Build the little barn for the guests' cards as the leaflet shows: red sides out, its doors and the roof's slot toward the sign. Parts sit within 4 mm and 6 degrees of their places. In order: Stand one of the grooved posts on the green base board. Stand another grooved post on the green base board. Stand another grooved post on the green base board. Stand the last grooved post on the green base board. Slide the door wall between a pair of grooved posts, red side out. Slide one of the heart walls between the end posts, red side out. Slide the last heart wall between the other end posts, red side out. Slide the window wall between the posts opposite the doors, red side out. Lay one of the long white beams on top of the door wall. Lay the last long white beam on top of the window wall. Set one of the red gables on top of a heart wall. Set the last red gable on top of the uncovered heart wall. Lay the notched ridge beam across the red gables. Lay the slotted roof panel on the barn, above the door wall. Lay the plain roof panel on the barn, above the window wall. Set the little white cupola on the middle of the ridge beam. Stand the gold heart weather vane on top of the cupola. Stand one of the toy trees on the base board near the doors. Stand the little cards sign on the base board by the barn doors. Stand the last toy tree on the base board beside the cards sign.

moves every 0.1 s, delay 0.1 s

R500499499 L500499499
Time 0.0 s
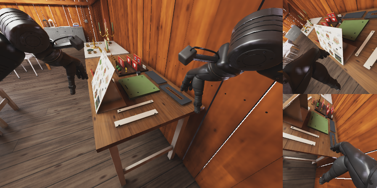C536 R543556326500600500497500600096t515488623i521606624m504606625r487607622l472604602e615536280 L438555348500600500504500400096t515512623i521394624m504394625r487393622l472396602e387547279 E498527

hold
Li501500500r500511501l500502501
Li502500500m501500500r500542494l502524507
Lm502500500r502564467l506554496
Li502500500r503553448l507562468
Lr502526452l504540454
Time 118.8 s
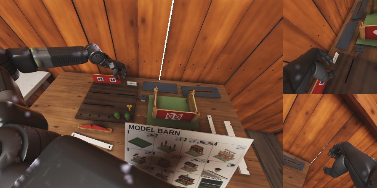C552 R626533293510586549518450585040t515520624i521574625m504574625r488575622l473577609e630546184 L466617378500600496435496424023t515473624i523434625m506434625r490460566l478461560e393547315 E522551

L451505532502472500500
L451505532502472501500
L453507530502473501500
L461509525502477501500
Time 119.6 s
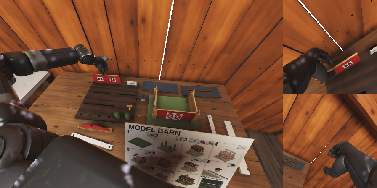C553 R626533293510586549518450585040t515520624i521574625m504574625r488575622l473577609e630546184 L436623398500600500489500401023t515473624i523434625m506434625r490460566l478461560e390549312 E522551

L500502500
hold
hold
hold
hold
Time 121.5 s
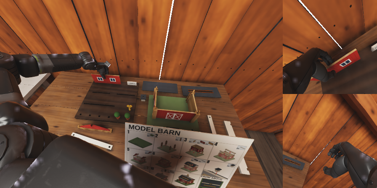C553 R626533293510586549518450585040t515520624i521574625m504574625r488575622l473577609e630546184 L436632398500600500489500401023t515473624i523434625m506434625r490460566l478461560e392551315 E522551

hold
Lt500491500i498504500m498506499
Lt501489499i498508498m498508497
Lt501489499i499508498m498508497
Lt502487497i499508497m500508496
Lt502488497i499508497m500507496
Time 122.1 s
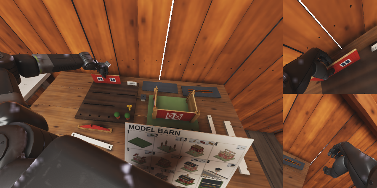C553 R626533293510586549518450585040t515520624i521574625m504574625r488575622l473577609e630546184 L436632398500600500489500401007t516463624i522441624m504441623r490460566l478461560e392551315 E522551

Lt502487496i499508497m501508496
Lt501486496i500508497
Lt501484494m501507496
Lt501483494
hold
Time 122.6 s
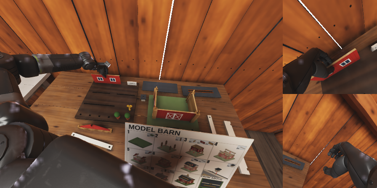C552 R626533293510586549518450584040t515520624i521574625m504574625r488575622l473577609e630546184 L436632398500600500489500401001t517460624i522444623m505444621r490460566l478461560e392551315 E522551

hold
L500495500
L500490500
L500482500
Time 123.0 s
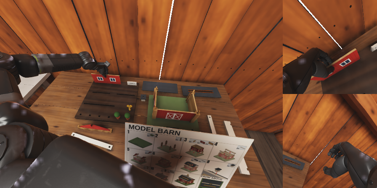C553 R626533293510586549518450585040t515520624i521574625m504574625r488575622l473577609e630546184 L436630398500600500489500401001t517459624i522443623m505443621r490460566l478461560e392550314 E522551

L501476500500501500500
L501471499500505500500
L501471496499509500500
L502472493499516500500
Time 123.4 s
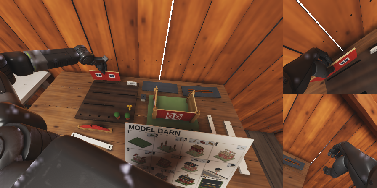C553 R626533293510586549518450585040t515520624i521574625m504574625r488575622l473577609e630546184 L436620397500600500484500401001t517459624i522443623m505444621r490460566l478461560e389549312 E522551

L503473490499523500500
L502474488499528500500
L502474488499530500500
L503475488499531500500
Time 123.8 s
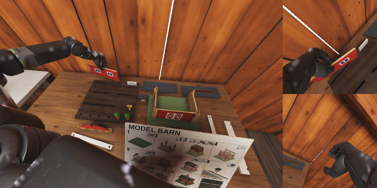C552 R626533293510586549518450585040t515520624i521574625m504574625r488575622l473577609e630546184 L437611394499600498455498411001t517459624i522443623m505444621r490460566l478461560e386548308 E522551

L503475488499530500500
L503475487499530501500
L503475487499530501500
L504476488499530501500e506493506
